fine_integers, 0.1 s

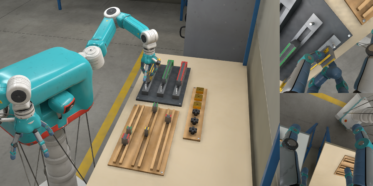R 374 -294 1145, 0 -1 -100, 0 100 -1, 126, tips 0 -73 123, 72 0 123, 0 72 123, -72 0 123. L 223 509 987, 1 -1 -100, 44 -90 1, 72, tips 0 102 102, 13 0 125, 0 17 79, -14 0 126. Base. Camera 1140 -657 1871, -53 63 -56, 77 64 0
37449,-29377,114454,-5,31414,-87,12610,0,-7256,12322,7238,0,12328,0,7238,12328,-7238,0,12328,22268,50879,98743,30524,7023,55,7169,0,10218,10227,1316,0,12504,0,1709,7911,-1378,0,12580,0,0,0

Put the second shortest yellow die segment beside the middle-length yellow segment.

37456,-29408,114466,-2,31414,-80,12610,0,-7253,12323,7235,0,12329,0,7235,12329,-7235,0,12329,20000,53002,97332,30567,7036,-2,7163,0,10253,10183,166,0,11973,0,1679,7867,-210,0,12062,1,5,-4
